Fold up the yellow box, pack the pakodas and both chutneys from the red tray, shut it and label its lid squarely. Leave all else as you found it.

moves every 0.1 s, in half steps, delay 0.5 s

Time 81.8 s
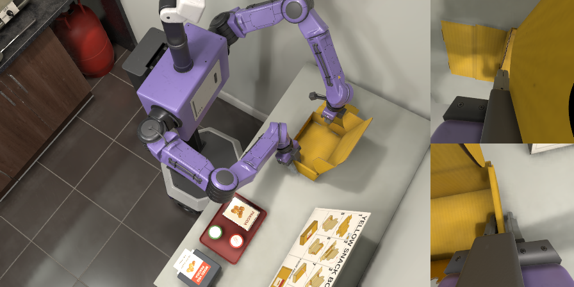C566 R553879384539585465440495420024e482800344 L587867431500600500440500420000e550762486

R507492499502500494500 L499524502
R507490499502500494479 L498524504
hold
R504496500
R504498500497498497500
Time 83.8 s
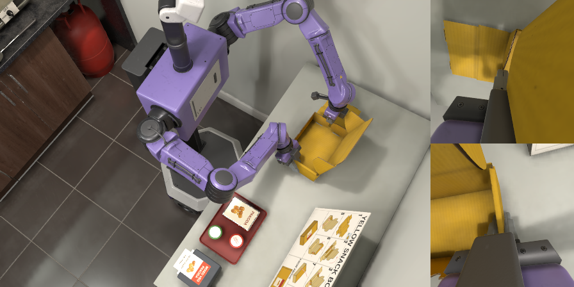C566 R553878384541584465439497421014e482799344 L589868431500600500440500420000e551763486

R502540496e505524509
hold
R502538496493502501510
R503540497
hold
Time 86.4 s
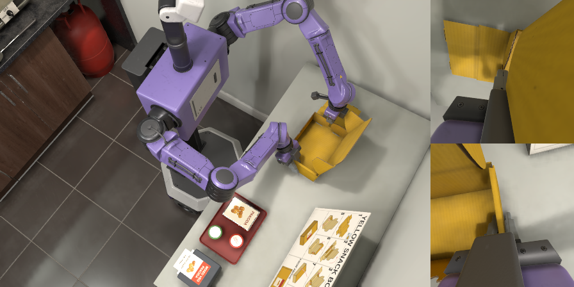C566 R553879384539584464438495422015e482799345 L589868431500600499440499420000e551763486

R501534492
R501536492
R501538492
hold
hold
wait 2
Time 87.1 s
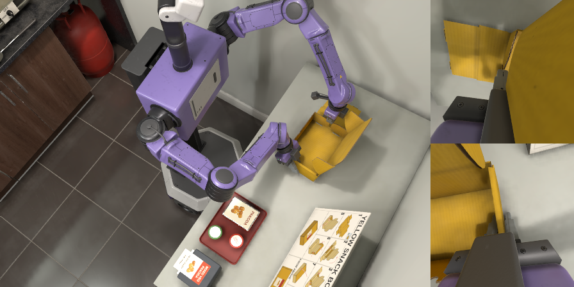C566 R553879384540585464438496422016e482800345 L589868431500600499440500420000e551763486

hold
R503522488489500495500
R505512487486500492497e504508506
R506504485482500491500
R507496483479500487500
hold
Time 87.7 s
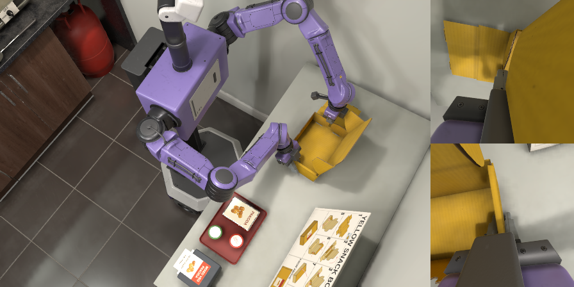C566 R553880384539585465438496422015e482800345 L589868431500600499440500420000e551763486

hold
R503504488
hold
R502512490
R502518490
R500522489
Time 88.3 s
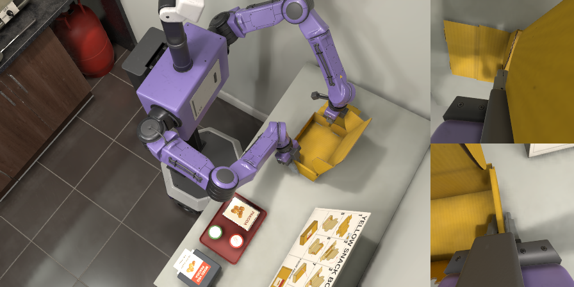C566 R554878383542582461438494422016e483799345 L589868431500600499440499420000e551763486

R500528489
R500532489
R500536489
R500538489
R500540489
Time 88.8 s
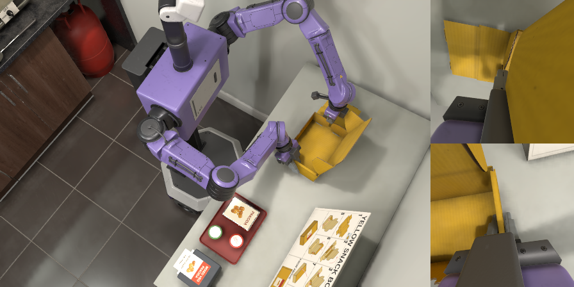C566 R554878383542581460438494422016e483799345 L589868431500600499440499420000e551763486

R500542489
R501544487
hold
R501542487
hold
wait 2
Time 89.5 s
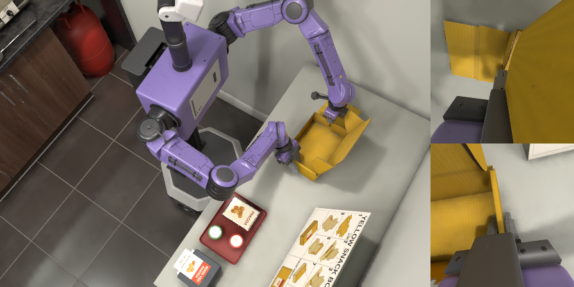C566 R554878383543581460438494422016e483799345 L589868431500600499440500420000e551763486

R499532487490500498490
R498526488 L499522502
R498524488 L501512503501504498500
L501502503496506494500
L503494497491506485500
L505488493486504481500
L506488492487502484500
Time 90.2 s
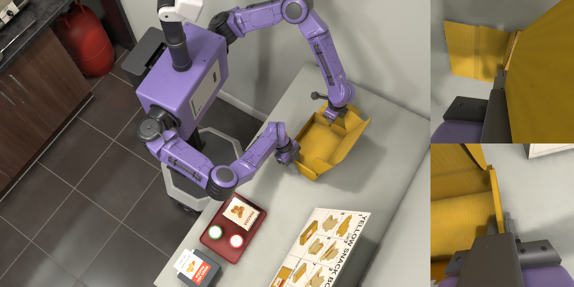C566 R554879383543582461438495422015e483799345 L589868431500600499440500420000e551763486

L504490491
hold
hold
hold
hold
